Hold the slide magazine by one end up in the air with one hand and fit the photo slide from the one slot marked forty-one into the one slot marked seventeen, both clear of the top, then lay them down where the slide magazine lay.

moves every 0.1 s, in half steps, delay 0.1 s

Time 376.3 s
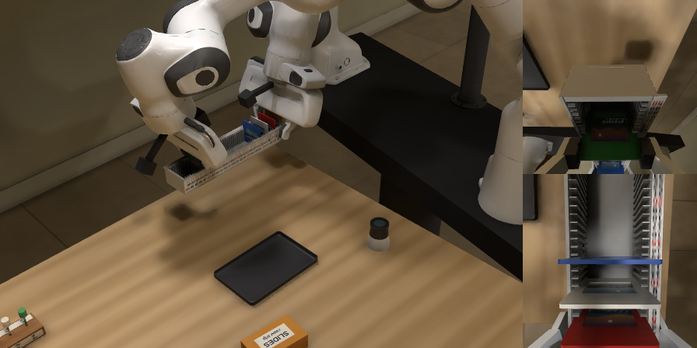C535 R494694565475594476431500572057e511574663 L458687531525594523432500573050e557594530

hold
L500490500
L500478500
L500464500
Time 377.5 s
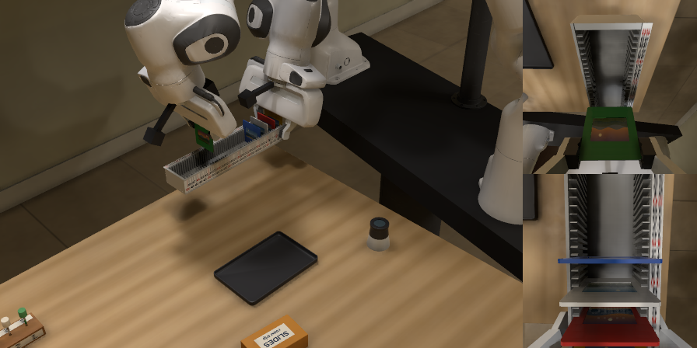C535 R494694565475594476431500572057e511574663 L465674537525594524431500573050e565585533

L565506563
L550510548
L535512533
L517512515
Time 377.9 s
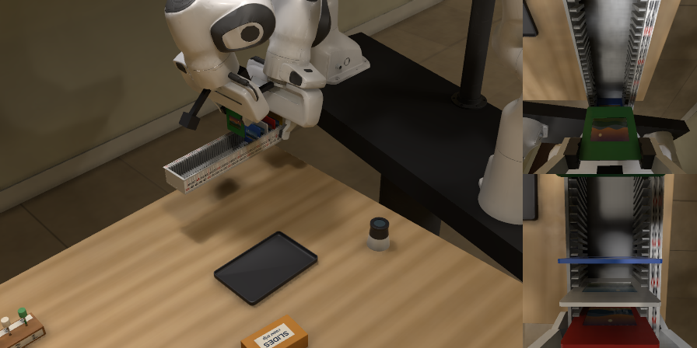C535 R494694565475594476431500572057e511574663 L478675550524594523432500573050e575577537

L506510506
L502508502
hold
hold
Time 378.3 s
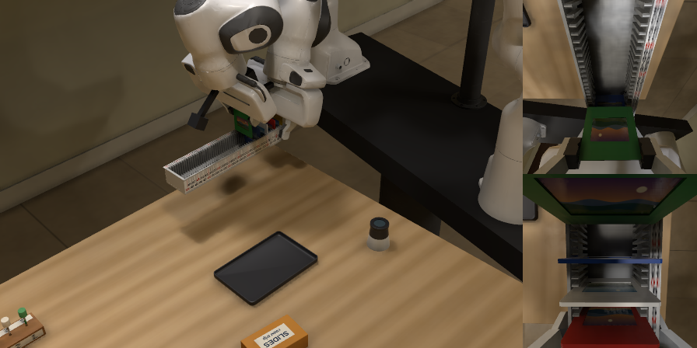C535 R494694565475594476431500572057e511574663 L481678553525594524432500573050e576576538

hold
L500502500
L500506500
L500510500
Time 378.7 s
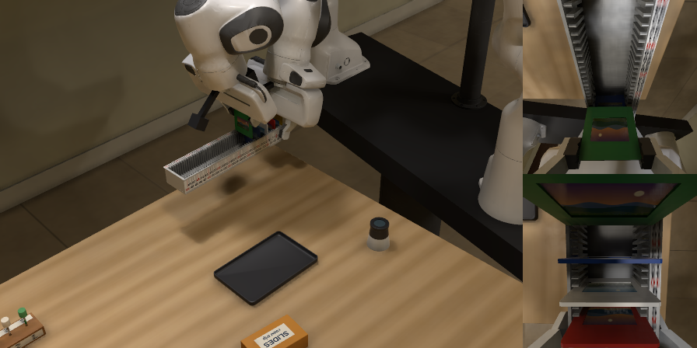C535 R494694565475594476431500572057e511574663 L481678552525594524432500573050e576576538

L500512500500498500500
L500518500
L500522500
L500524500
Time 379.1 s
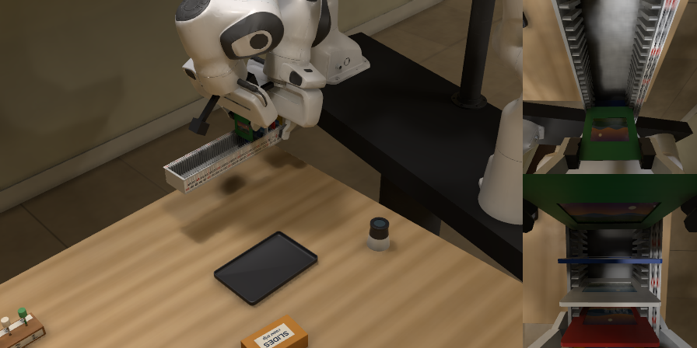C535 R494694565475594476431500572057e511574663 L481681552525594524431500572050e575577538

L500524500
L500522500
L500516500
L500508500
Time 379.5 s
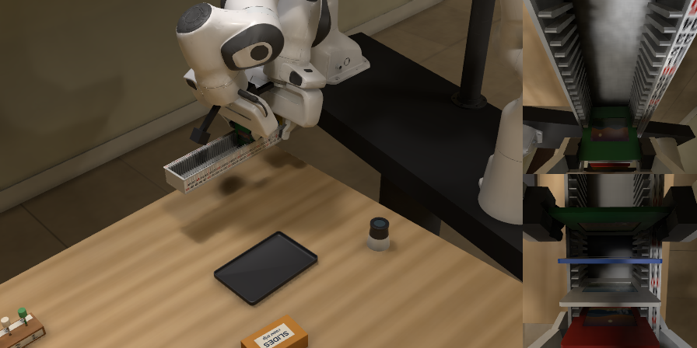C535 R494694565475594476431500572057e511574663 L481686552525594524431500572050e573579537

L500502500
hold
hold
L500500500500500500530
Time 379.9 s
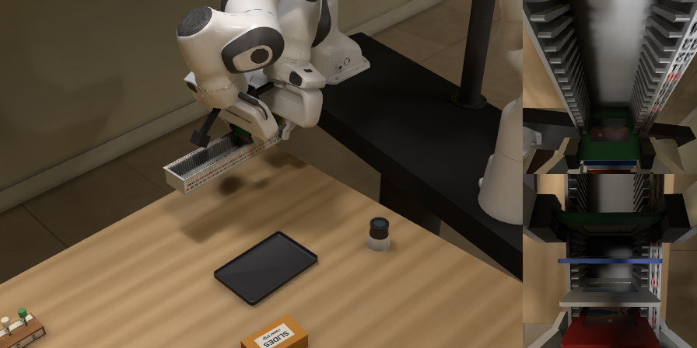C535 R494694565476594476431500572057e511574663 L481687552524594524431500572050e573579537

hold
hold
hold
hold
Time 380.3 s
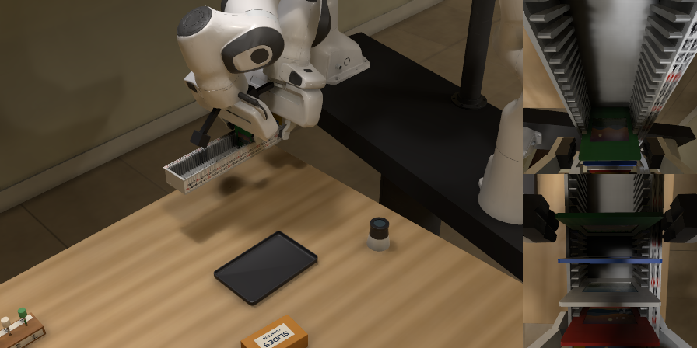C535 R494694565475594476431500572057e511574663 L481687552524594524431500572073e573579537

hold
hold
hold
R500508500 L500490500
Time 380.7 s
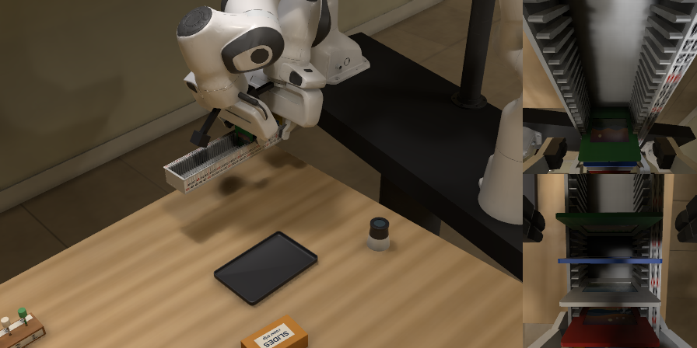C535 R494694565475594476431500572057e511574663 L481687552524594524431500572080e573579537

R500522500 L498478498
R500542500 L492462494
R498560500 L485452485
R500576500 L467456469
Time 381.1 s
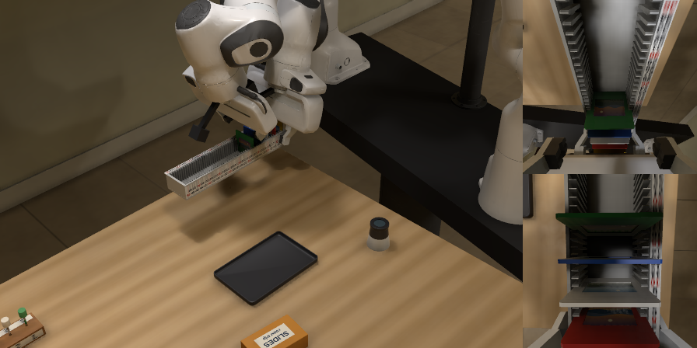C535 R494699565475594476431500572057e509576660 L480682552524594524431500572080e574578537

R500580500 L454470454e472518493
R500572500 L450482450500500498500
R500558500 L454486456
R502538500 L467490469
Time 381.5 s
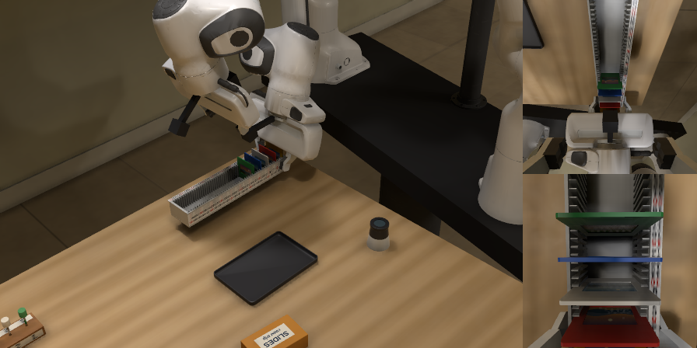C535 R494716565475594476431500572057e505584648 L472675543525594524431500572080e570581536

R500522500 L481496479
R500508500 L492498494
hold
L500500500
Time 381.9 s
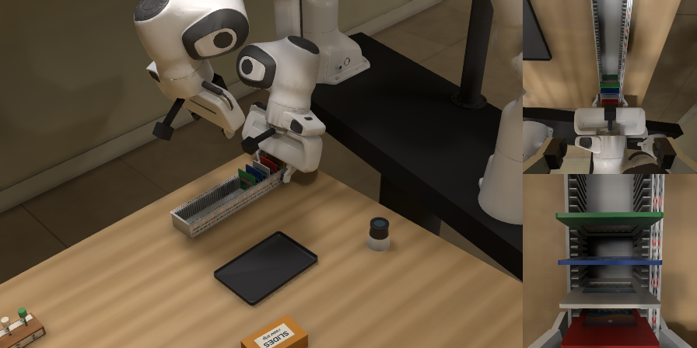C535 R494722565475594476431500572057e505588644 L466673539525594524431500572080e567584534

hold
R500500500500500500523
hold
hold
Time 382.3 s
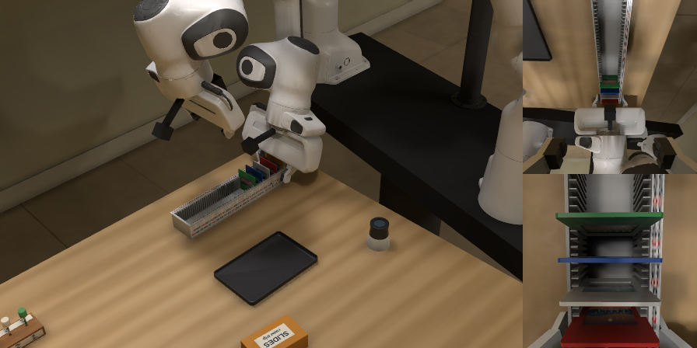C535 R494722565476594476431500572057e505588644 L466673539525594524431500572080e567584534

hold
hold
hold
R500498500
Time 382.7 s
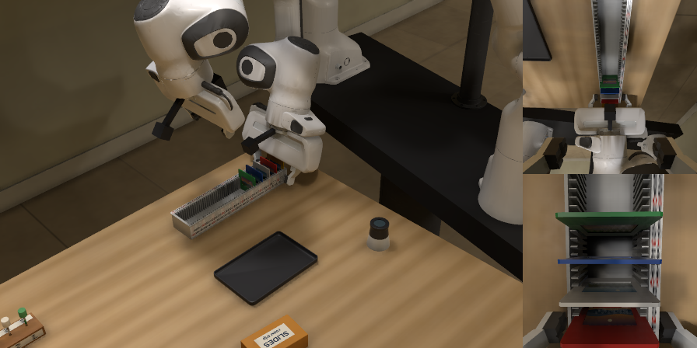C535 R494722565475594476431500572080e505588644 L466673539525594524431500572080e567584534

R502490502
R504480504
R510462508
R515442515
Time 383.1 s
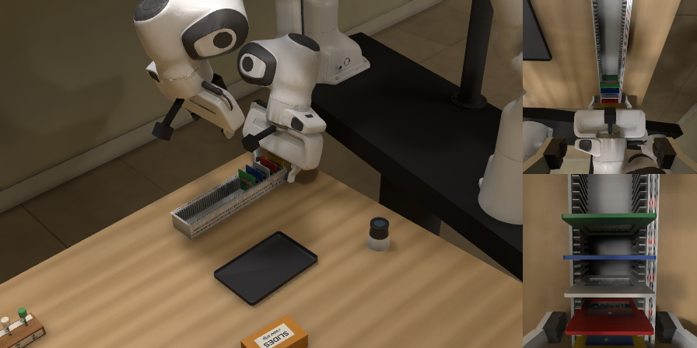C535 R494720565475594476431500572080e505586646 L466673539525594524431500572080e567584534

R519426519
R521420521
R519424519
R517436517
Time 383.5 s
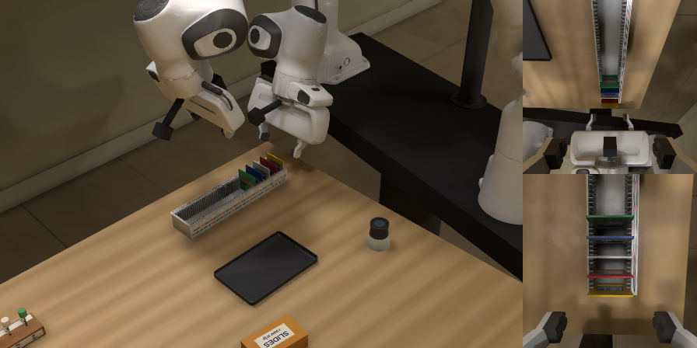C535 R498705569475594476431501572080e510576658 L466673539525594524431500572080e567584534

R513456513
R508474508
R502488502
hold
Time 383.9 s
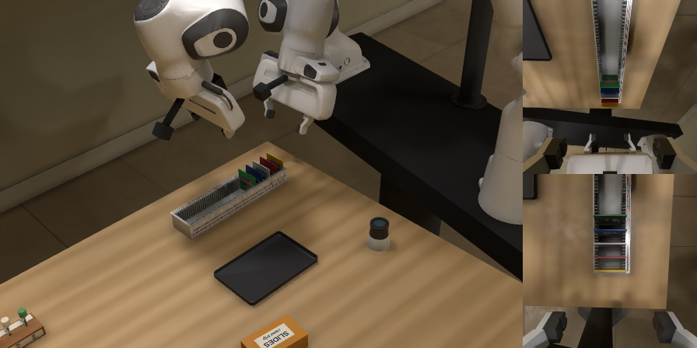C535 R501694572475594476431500572080e516571667 L466673539525594524431500572080e567584534

hold
hold
hold
hold
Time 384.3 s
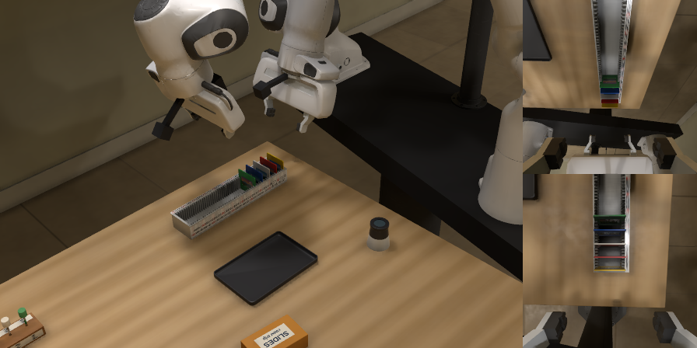C535 R501694572475594476431500572080e516571668 L466673539525594524431500572080e567584534

hold
hold
hold
hold
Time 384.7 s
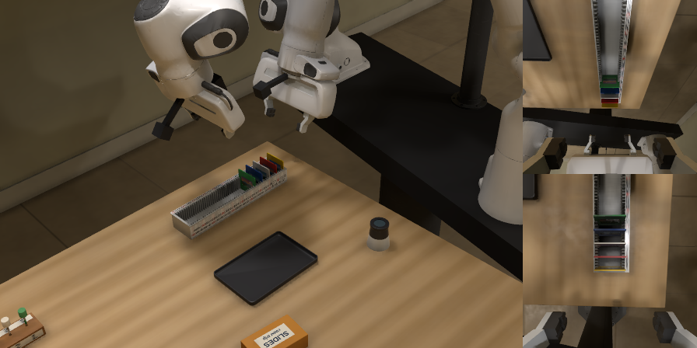C535 R501694572475594476431500572080e516571668 L466673539525594524431500572080e567584534

hold
hold
hold
hold
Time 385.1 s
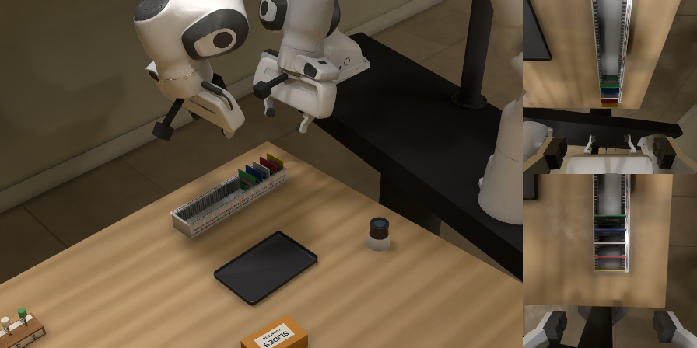C535 R501694572475594476431500572080e516571668 L466673539525594524431500572080e567584534

hold
hold
hold
hold
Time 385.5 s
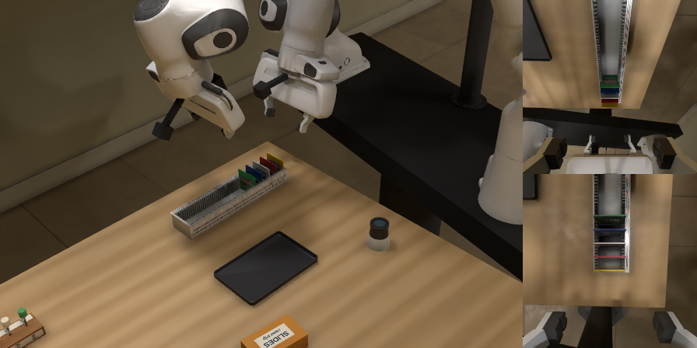C535 R501694572475594476431500572080e516571668 L466673539525594524431500572080e567584534

done
